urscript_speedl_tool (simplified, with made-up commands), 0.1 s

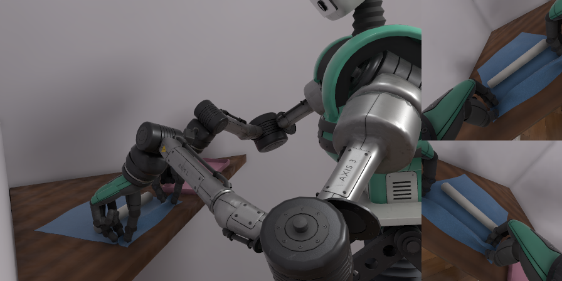R -105 339 949, 1 100 0, -95 1 30, 5, tips 15 36 125, 24 57 125, 6 55 126, -10 40 66, -21 39 59. L -177 339 752, 1 100 1, 92 0 -39, 7, tips 15 -34 124, 24 -55 126, 6 -58 125, -10 -40 66, -21 -39 60. Base. Camera 1234, 0 21 98, 100 2 0

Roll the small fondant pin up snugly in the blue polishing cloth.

right: speedl(in_tool([0.000, 0.000, 0.000, 0.00, 0.00, 0.00]), a=5)
right: rq_move(255)
right: set_thumb([-0.002, 0.014, 0.001])
right: set_index([0.000, -0.016, 0.000])
right: set_middle([0.000, -0.020, 0.000])
right: set_ring([0.000, 0.000, 0.000])
right: set_little([0.000, 0.000, 0.000])
left: speedl(in_tool([0.000, 0.000, 0.000, 0.00, 0.00, 0.00]), a=5)
left: rq_move(254)
left: set_thumb([-0.001, -0.012, 0.001])
left: set_index([0.001, 0.016, -0.003])
left: set_middle([0.000, 0.017, 0.000])
left: set_ring([0.000, 0.000, 0.000])
left: set_little([0.000, 0.000, 0.000])
set_base([0.000, 0.000, 0.00])
